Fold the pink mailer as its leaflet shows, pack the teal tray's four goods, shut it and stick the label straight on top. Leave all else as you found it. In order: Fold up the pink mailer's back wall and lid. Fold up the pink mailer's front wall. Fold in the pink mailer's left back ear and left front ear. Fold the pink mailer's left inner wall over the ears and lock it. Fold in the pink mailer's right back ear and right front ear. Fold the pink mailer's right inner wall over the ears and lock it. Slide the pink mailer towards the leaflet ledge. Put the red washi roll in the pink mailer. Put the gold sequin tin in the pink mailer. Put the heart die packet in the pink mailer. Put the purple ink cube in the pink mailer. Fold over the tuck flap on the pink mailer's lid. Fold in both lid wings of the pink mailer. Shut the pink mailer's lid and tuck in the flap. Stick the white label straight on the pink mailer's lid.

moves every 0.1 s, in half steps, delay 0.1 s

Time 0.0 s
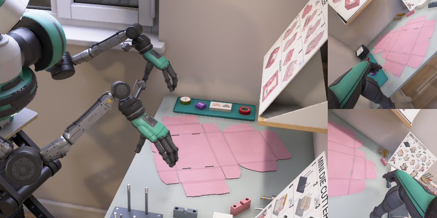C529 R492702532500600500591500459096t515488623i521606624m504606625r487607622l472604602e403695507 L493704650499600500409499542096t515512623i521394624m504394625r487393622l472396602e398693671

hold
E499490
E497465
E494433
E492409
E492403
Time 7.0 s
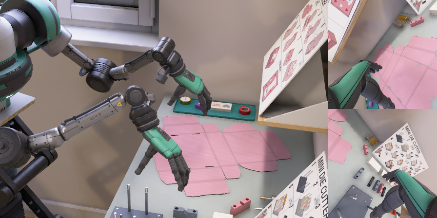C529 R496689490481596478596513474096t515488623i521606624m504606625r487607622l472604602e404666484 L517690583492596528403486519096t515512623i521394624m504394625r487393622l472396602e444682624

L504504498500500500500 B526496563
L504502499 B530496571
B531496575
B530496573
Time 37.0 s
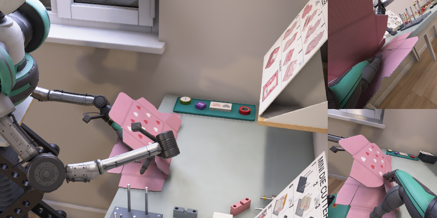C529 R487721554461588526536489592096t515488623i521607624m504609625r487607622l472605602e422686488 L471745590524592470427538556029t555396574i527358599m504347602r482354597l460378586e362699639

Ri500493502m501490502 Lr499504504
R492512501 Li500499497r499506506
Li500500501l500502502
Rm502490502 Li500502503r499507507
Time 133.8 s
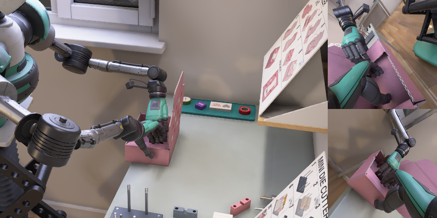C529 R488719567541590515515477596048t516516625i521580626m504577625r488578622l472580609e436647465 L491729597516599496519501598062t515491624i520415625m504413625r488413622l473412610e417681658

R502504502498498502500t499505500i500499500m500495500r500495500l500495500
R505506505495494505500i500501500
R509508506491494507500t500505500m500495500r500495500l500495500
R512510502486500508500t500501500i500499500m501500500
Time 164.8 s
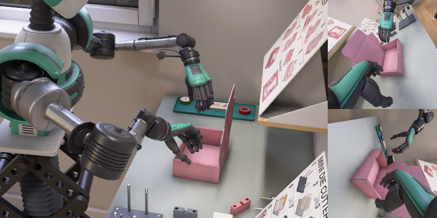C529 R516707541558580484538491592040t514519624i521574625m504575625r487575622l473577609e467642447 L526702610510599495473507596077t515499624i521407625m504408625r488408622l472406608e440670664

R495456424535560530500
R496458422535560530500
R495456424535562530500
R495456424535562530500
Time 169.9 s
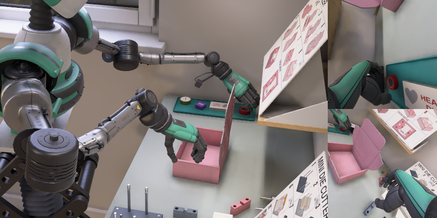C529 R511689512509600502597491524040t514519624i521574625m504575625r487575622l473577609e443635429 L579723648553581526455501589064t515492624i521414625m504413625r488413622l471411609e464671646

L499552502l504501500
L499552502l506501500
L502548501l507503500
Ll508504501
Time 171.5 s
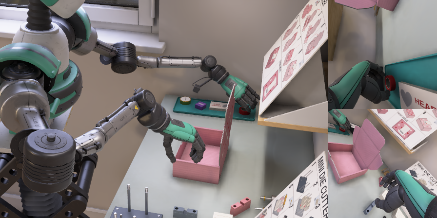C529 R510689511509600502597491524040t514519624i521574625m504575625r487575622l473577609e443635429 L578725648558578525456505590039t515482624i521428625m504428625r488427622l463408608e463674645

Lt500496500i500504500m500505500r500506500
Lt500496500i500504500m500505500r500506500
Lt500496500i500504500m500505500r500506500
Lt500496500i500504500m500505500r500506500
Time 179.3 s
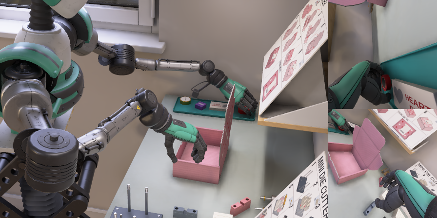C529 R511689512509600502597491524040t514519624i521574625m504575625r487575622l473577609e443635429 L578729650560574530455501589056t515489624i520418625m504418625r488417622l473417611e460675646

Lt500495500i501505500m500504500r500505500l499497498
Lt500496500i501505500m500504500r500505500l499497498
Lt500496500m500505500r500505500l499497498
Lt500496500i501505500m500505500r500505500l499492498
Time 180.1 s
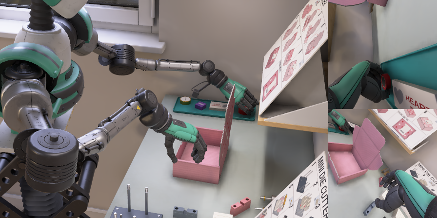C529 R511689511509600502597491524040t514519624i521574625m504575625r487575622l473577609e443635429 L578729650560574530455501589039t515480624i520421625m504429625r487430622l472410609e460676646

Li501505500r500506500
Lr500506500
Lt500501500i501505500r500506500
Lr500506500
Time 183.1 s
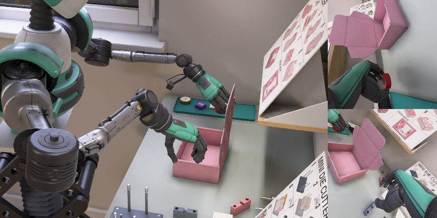C529 R511689512508600502597491524040t514519624i521574625m504575625r487575622l473577609e443635429 L550714623565574516477499597034t515478624i521426625m504432624r488434621l472410609e436675662

L423476400497530501500m500501500
L441484388499536502500
L460490379499540502500
L476496375500540500500
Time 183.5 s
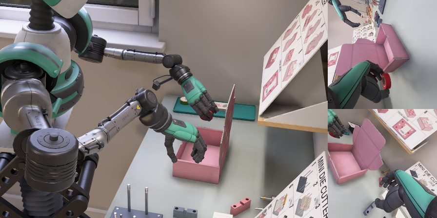C529 R511689512509600502597491524040t514519624i521574625m504575625r487575622l473577609e443635429 L535709603567574501499499600034t515478624i521426626m504433624r488434621l472410609e431673665

L499510374498536499500
L517520381497528501500
L517518423499518502500
L509508469
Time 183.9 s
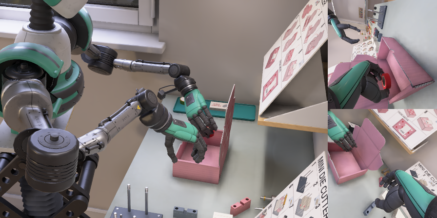C529 R511690512509600502597491524040t514519624i521574625m504575625r487575622l473577609e443635429 L536712576565575485522500598034t515478624i521426626m504433624r488434621l472410609e443681653

hold
Lt502492499i499510498m500499500
hold
hold
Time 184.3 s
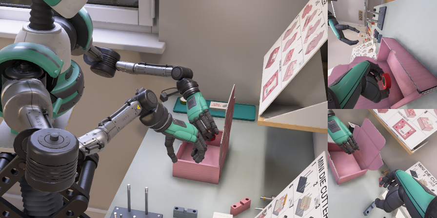C529 R511689512509600502597491524040t514519624i521574625m504575625r487575622l473577609e443635429 L536712576565575485523500597034t515478624i521426626m504432624r488434621l472410609e444682652

L500524500
L502548501
L500564500
L503558499
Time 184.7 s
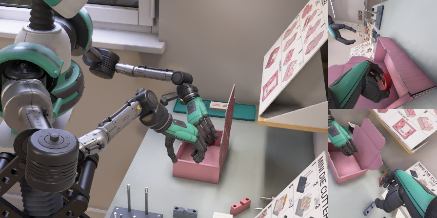C529 R511690512509600502597491524040t514519624i521574625m504575625r487575622l473577609e443635429 L536718576565575485523500597035t516479624i521426625m504432624r488434621l472410609e443683652

L501546498
L500530500
L500520500
L500516500
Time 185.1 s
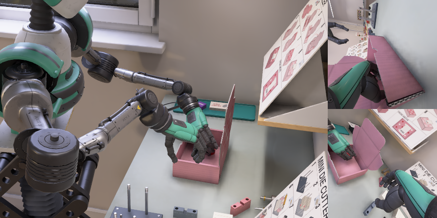C529 R511690512509600502597491524040t514519624i521574625m504575625r487575622l473577609e443635429 L536727576565575485523500597035t516479624i521426625m504432624r488434621l472410609e442685649

L500510500
L499504502500498500500
hold
hold
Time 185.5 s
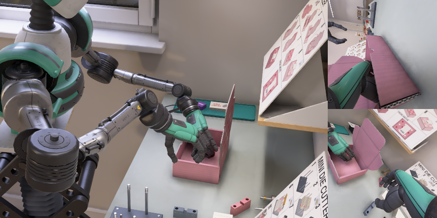C529 R511689512509600502597491524040t514519624i521574625m504575625r487575622l473577609e443635429 L536728576565575485522500598035t516479624i521426625m504432624r488434621l472410609e442686649

L500500500
Lt500495499i500505499
Lt500501500i500501500
Li500499500m500499500r500499500l500499500
Lt500501500i500498500m500498500r500498500l500498499
Lt500501500i500497500m500497500r500497500l500497499
Lt500502500i500497500m500497500r500496500l500496499
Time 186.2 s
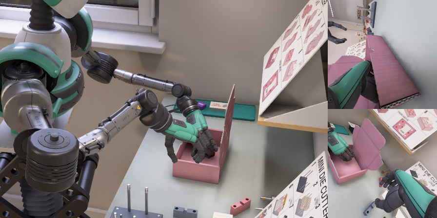C529 R511689512509600502597491524040t514519624i521574625m504575625r487575622l473577609e443635429 L536728576565575485522500598038t515481624i520425625m504431624r488433621l472410609e441686649

Lt500508500i500491500m500489501r500488500l500493497
Lt500508500i500488500m500488501r500485500l500493497
Lt500506500i501489500l500495498
Li501495500l499498499
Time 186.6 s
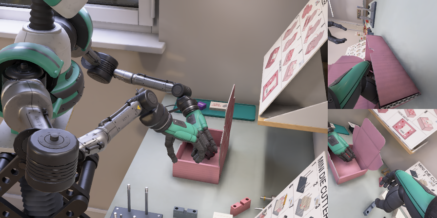C529 R511689512509600502597491524040t514519624i521574625m504575625r487575622l473577609e443635429 L536729576565575485522500598057t515488624i520414625m504419625r488419622l473404606e441686649

Li501501500l500502501
Ll500503501
L500488500i500503500l500503501
L500466500i500503500l500503501
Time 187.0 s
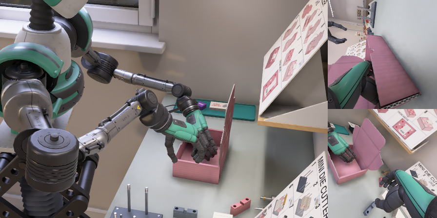C529 R511689512509600502597491524040t514519624i521574625m504575625r487575622l473577609e443635429 L536728576565575485522500598060t515490624i521412625m504417625r488416621l472405607e441686649

L491436507l500504502
L470408515i500502500
L463412543499484502500l500504501
L474442578495456507500e445468553
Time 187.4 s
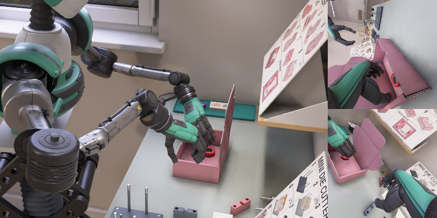C529 R511690512508600502597491524040t514519624i521574625m504575625r487575622l473577609e443635429 L533715578565574486521500598059t515490624i521416625m504417625r488416621l472410609e441682653

L489474604494432510500l499500500e432478543
L497486616493422512500l500502500e433486530
L498490618494420510500e437496517
L496496622494422510500e441506506
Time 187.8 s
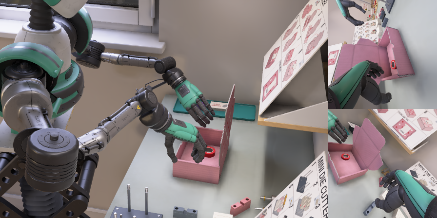C529 R511689512509600502597491524040t514519624i521574625m504575625r487575622l473577609e443635429 L530709603559580515470504595058t515490624i521416625m504417625r488416621l472413609e426677663

Re502494501 L493504625494426510500e446514495
L492512629494430510500
L488518632494432508500
L488520632496432509500
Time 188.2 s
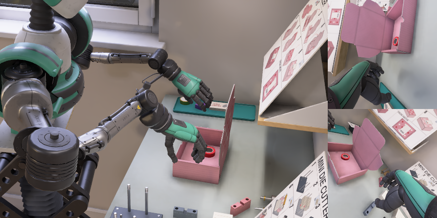C529 R511689512509600502597491524040t514519624i521574625m504575625r487575622l473577609e443634429 L529710625543584533433505574058t515490624i521416625m504417625r488416621l472414609e418679663

L488520632495432511500
L487520634495432511500
L486528633496442509500
L483540628498460506500
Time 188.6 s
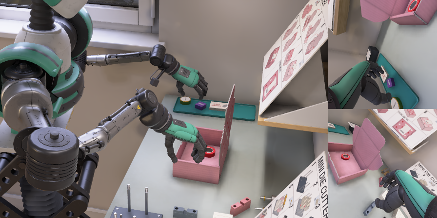C529 R511689512509600502597491524040t514519624i521574625m504575625r487575622l473577609e443634429 L525714652519588544407502536058t515490624i521416625m504417625r488416621l472414609e413682659

L484538600498478504500
L488522554
hold
L500500500
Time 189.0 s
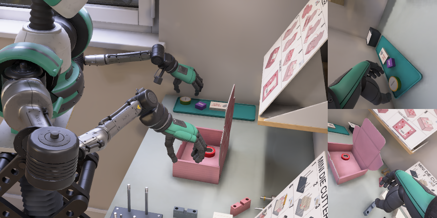C529 R511689512509600502597491524040t514519624i521574625m504575625r487575622l473577609e443634429 L522720668511589545403500523058t515490624i521416625m504417625r488416621l472414609e411682659

hold
L500504500
L498514499
L496526498
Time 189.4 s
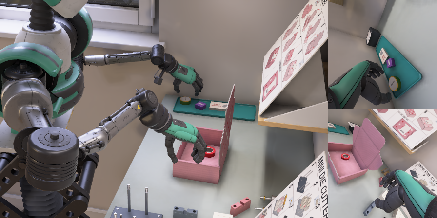C529 R511690512509600502597491524040t514519624i521574625m504575625r487575622l473577609e443634429 L522720668511588546403500523058t515490624i521416625m504417625r488416621l472414609e411682659

L499534497
L499536497
L500532500
L497524501
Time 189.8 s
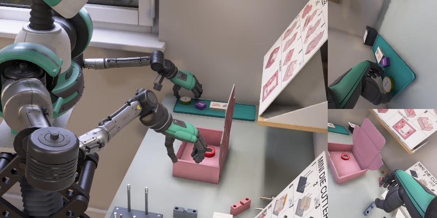C529 R511689512509600502597491524040t514519624i521574625m504575625r487575622l473577609e443634429 L522727668511588546403500523058t515490624i521416625m504417625r488416621l472414609e410684657

L498514499
hold
L500512504
Lt505499500
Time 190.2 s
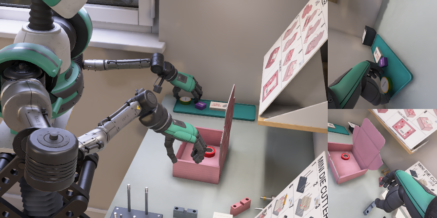C529 R511689511509600502597491524040t514519624i521574625m504575625r487575622l473577609e443634429 L522728667511588546403500523059t511490624i521416625m504417625r488416621l472414609e410684657

Lt506499501
L500508504t504499501r500504500l500504500
L503504503t504494500i500503500m500501500
L506504502t504489500i500505500m500503500l500503500
L504510502t504484499i500507500m500504500
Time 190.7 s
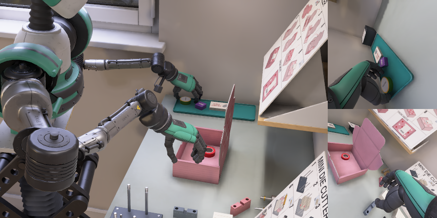C529 R511690512509600502597491524040t514519624i521574625m504575625r487575622l473577609e443634429 L523728668510588546403499523053t513487624i521419625m504418625r488420621l472418609e411684657

L502510501t502485498i500508499m500505499
L500508500t500505500i500499500m500501500
Lt500509500i500499500
Lt500509501
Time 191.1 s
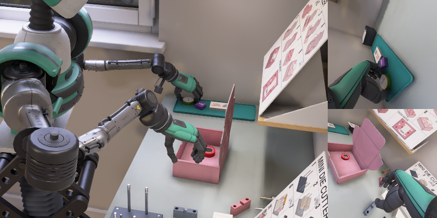C529 R511689511509600502597491524040t514519624i521574625m504575625r487575622l473577609e443634429 L523729667511588546403501523047t515483624i520422625m504421625r488420621l472418609e411685656

Lt500504501
Lt500497500i501502500m500502500r500503500l500503500
Lt500494500i501504500m500505500r500505500l500505500
Lr500505500l500505500
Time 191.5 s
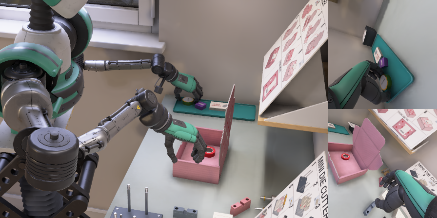C529 R511689511509600502597491524040t514519624i521574625m504575625r487575622l473577609e443634429 L523729667512588546403501523046t515484624i520423625m504423625r488423621l472421609e411685656

Lt500495500i501504500m500505500r500505500l500505500
Lt500496500m500505500r500505500l500505500
Lt500501500i500499500m500505500r500505500l500505500
Lt500498500i500501501m500499500r500502500l500502500
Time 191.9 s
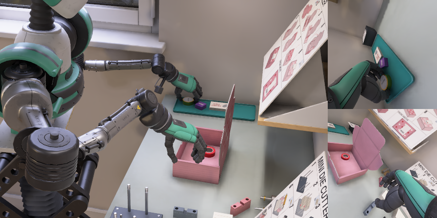C529 R511689511509600502597491524040t514519624i521574625m504575625r487575622l473577609e443634429 L524729667512588546403501523041t515481625i521423625m504427625r488428621l472427609e411685656

Lt500492499i500504500m500500499
Lt501485497i501506499m500501499
L497506503501498503500t501486497i501508499m500504499
Li500510499m500506499r500501500l500501500
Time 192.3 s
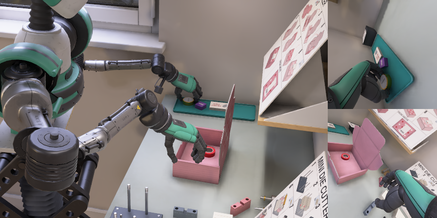C529 R511689511509600502597491524040t514519624i521574625m504575625r487575622l473577609e443634429 L523729667512588546403501523039t515478624i520423625m504426625r488430621l472428609e411685656

L497506501i500509499
Li500510499
Li500509499r500501500
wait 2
L497502501
L497480501
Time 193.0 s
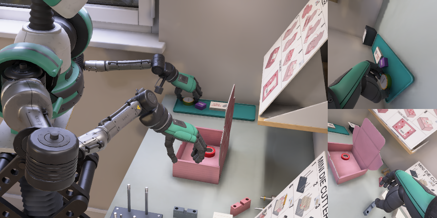C529 R511689511509600502597491524040t514519624i521574625m504575625r487575622l473577609e443634429 L523729667511588546403501523038t515478624i520423625m504427625r488431621l472429609e411685656

L499458493499502502500
L507448453500508500500t500490498
L513458408500516500500t500492499i500507499m501504499
L516464379499522502500
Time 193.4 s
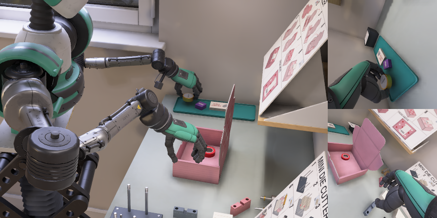C529 R511689512509600502597491524040t514519624i521574625m504575625r487575622l473577609e443634429 L524723665512588546403500525038t515479624i521423625m504428625r488431621l472429609e411684658

L517466373499522502500m500503499
L517468373500522500500e542520478
L517470373500522500500e547522472
L518468373500524500500e552520470
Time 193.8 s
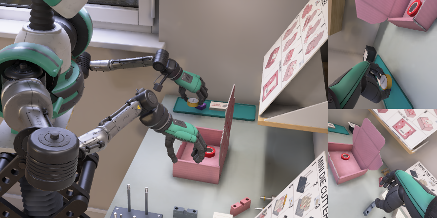C529 R511690512509600502597491524040t514519624i521574625m504575625r487575622l473577609e443634429 L527716640518588544408500539039t515480624i521424625m504428625r488431621l472429609e418686655

L518468373500524500500
L515476372497528501500
L510484372497532501500
L508490371498536499500
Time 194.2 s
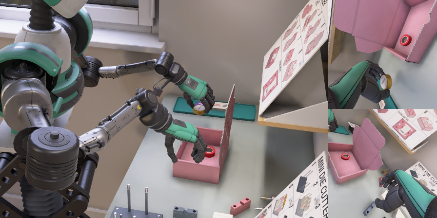C529 R511689512509600502597491524040t514519624i521574625m504575625r487575622l473577609e443634429 L531709611526588539417499556039t515480624i521424625m504428625r488431621l472429609e432691647

L505494370500536500500t500488498i500507499
L493502371500528500500t500487497i500508499m501504499
L482510371498520499500t501486497
L474518372497514501500t501489498i499507499
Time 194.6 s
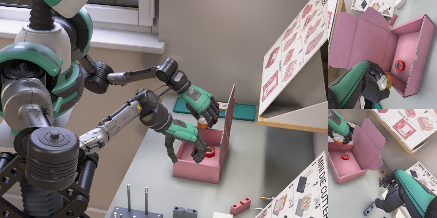C529 R511689512509600502597491524040t514519624i521574625m504575625r487575622l473577609e443634429 L532708588533588534430499572038t515479624i521424625m504428625r488431621l472429609e439692640

L474516381497512501500t501492498i499506499m500503499
L483510421500508500500
L493504469
Lt501490499
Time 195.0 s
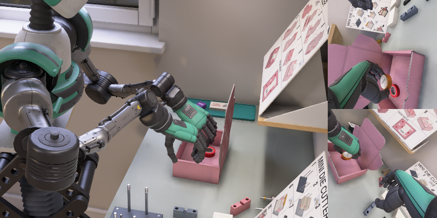C529 R511690511509600502597491524040t514519624i521574625m504575625r487575622l473577609e443634429 L527711564536588531437499577039t515480624i521424625m504428625r488431621l472429609e443696628

hold
hold
hold
L501524498
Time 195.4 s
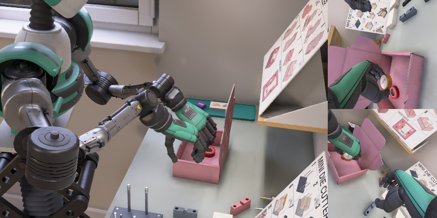C529 R511689512509600502597491524040t514519624i521574625m504575625r487575622l473577609e443634429 L527711565536588530437499577039t515480624i521424625m504428625r488431621l472429609e442696628

L503548499
L502564501
L502558501
L502546501
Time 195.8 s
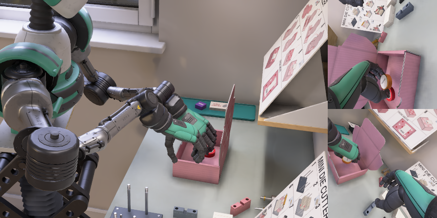C529 R511690512509600502597491524040t514519624i521574625m504575625r487575622l473577609e443634429 L527719564536588530437499577039t515479624i521424625m504428625r488431621l472429609e440697628

L500532500
L500522500
L498520499
hold
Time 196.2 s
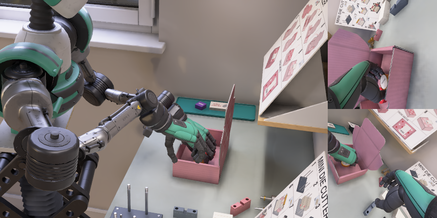C529 R511689512509600502597491524040t514519624i521574625m504575625r487575622l473577609e443634429 L528727564536588530437499577039t515479624i521424625m504428625r488431621l472429609e438698628

L500504500
L500502500
hold
Lt501489498i500507499
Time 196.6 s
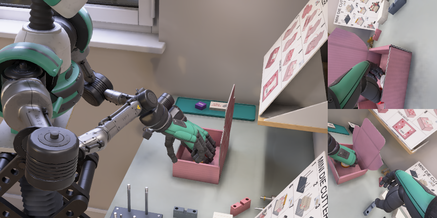C529 R511689512509600502597491524040t514519624i521574625m504575625r487575622l473577609e443634429 L528728564536588530437500577039t515480624i521424625m504428625r488431621l472429609e437698628

Lt500494499i500503500m500502500
Lt500501500i501500500m500501500
Li500499500m500499500r500499500l500499500
Lt500501500i500498500m500498500r500498500l500498500
Lt500501500i500497500m500497500r500497500l500497500
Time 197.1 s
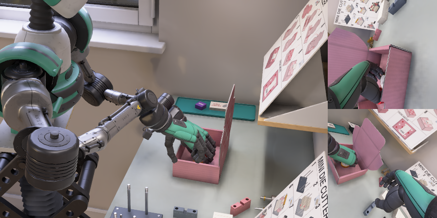C529 R511689512509600502597491524040t514519624i521574625m504575625r487575622l473577609e443634429 L528728564536588530437500577041t515482624i521424625m504428625r488431621l472429609e437698629

Lt500502500i500496500m500497500r500496500l500496500
Lt500509500i500489501m500491500r500487500l500487500
Lt500513500i501481500m500486500r500482500l500483499
Lt500516500i501475499m500483500r500481500l500483497
